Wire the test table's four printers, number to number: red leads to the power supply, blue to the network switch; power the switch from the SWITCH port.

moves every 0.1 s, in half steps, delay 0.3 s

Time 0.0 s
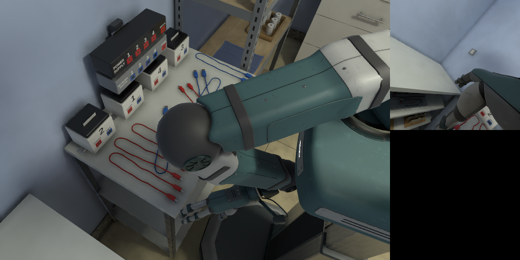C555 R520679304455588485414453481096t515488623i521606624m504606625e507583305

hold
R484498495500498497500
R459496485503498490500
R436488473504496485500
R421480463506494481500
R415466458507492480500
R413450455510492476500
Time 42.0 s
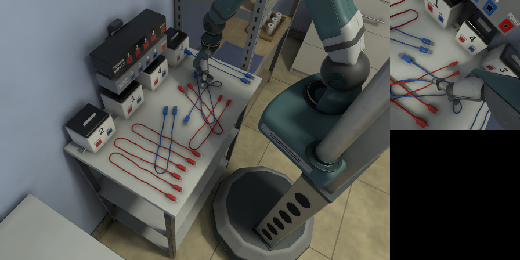C555 R528689440550584477425555537000t574544608i520545619m505546618e564555416

R464498467503396498500
R462502478502394496500
R460506489502396496500
R460510499502398496500
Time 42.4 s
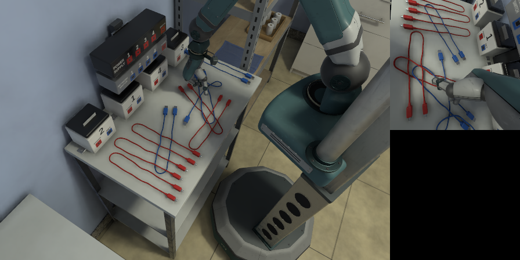C555 R521687432553582520421557478000t574544608i520545619m505546618e559555409

R462510503503398498500
R466510505503400498500
R468510506503402498500
R473512507502406496500
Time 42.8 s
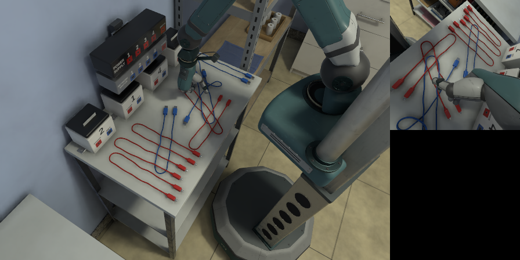C555 R512688431527580553458560432000t574544608i520545619m505546618e555557405

R476514508500410497500
R483520507502430499500
R489530505500454500500
R495532504500476500500
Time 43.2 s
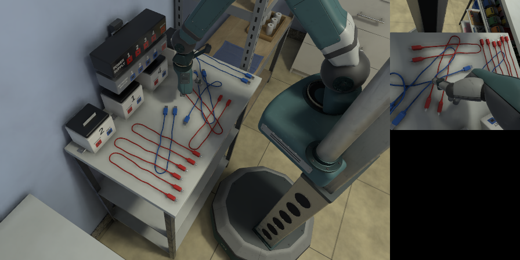C555 R504690432487579560513561422000t574544608i520545619m505546618e552560405

R497528502500490500500
R501518502
R500510500
hold
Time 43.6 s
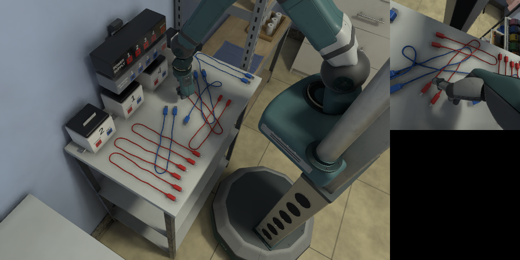C555 R500695433468579552540561432000t574544608i520545619m505546618e549563406

hold
hold
Rt486508503m501488488
Rt486509503m501482483
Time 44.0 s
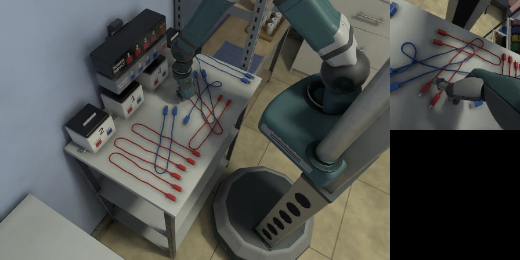C555 R500699433466579551542561433000t574544608i520545619m505546618e547565407

Rm500484482
Rt496504500m500491485
Rm500496489
Rm500499491
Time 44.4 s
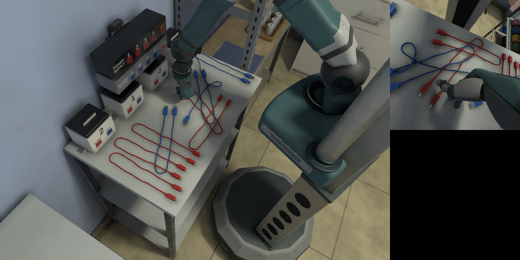C555 R500699433466579551542561433000t562551611i520545619m506532604e547565407

Rm500501492
Rm500501492
Rm500502493
Rm500502493
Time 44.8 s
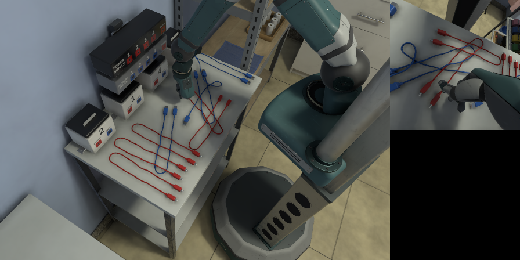C555 R500698433467579551541561433000t560554611i520545619m505526589e547565407

Rm500503493
Rm500503494
R500500503m500503495
R497504510m500503495
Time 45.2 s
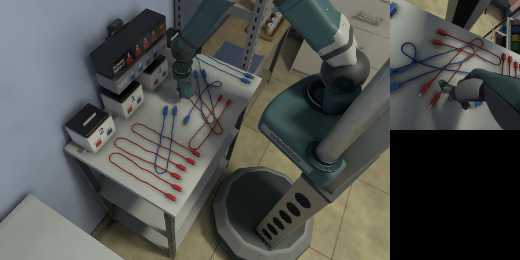C555 R500698433467579551541561433000t559554611i520545619m505529579e547565407

R491510519501498502500m500504495
R486518528m500504495
R482524533502498503500m500504496
R485526523m500504496
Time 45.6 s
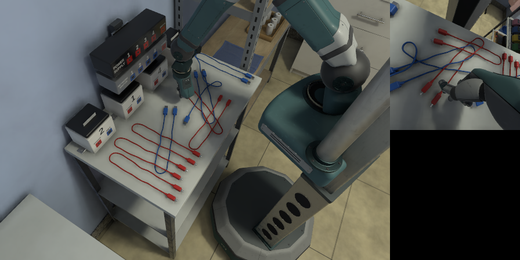C555 R500699434466579551542561433000t559554611i520545619m505533571e547566407

R494524512m500504497
R500516503
R500510500m500501499
hold
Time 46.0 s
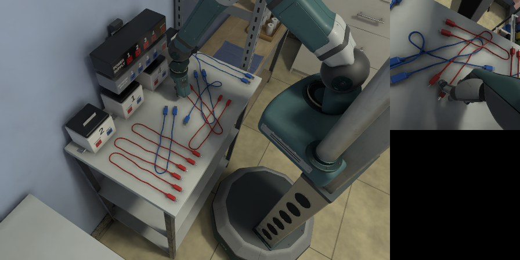C555 R496704439465578552541563434000t559554611i520545619m505538565e544570410

hold
hold
Rt477510500
hold
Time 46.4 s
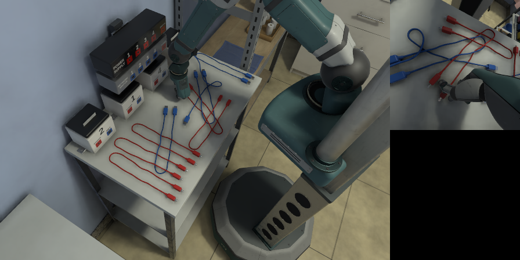C555 R496706439464578552541563434000t559554611i520545619m505540564e543572411

Rt477510498
Rt477509497
Rt477508499i501499500
R500504500t477507499
Rt478506499i501498499
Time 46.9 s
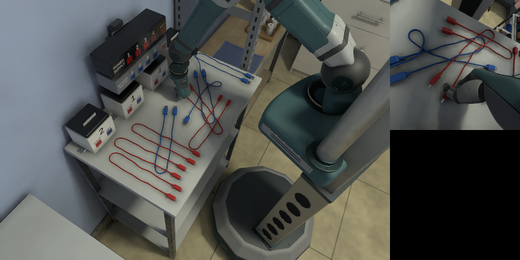C555 R496705439464578552541563434000t545558613i520546620m505540564e543572411

Rt480503501
Rt480503501i501499499
hold
hold
